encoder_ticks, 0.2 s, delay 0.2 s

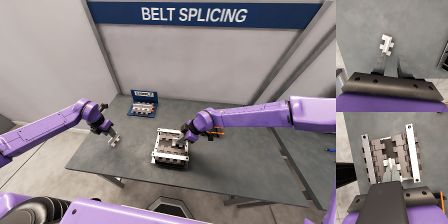R joints 127 23 42 113 131 33 129, 432 -5 962, -1 46 -89, 100 1 0, 5. L joints 88 92 87 123 58 96 -5, 410 379 961, 9 -4 -100, -12 -99 3, 33. Torso joints 780. Base. Camera 129 12 1495, 67 10 -73, 15 -99 0
3493,2308,2529,3335,3538,2424,3513,5,3055,3092,3035,3449,2702,3143,1997,33,780,0,0,2048

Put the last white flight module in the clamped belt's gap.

3492,2308,2529,3334,3538,2425,3513,0,3043,3255,2956,3532,2714,2830,1981,36,780,0,0,2048
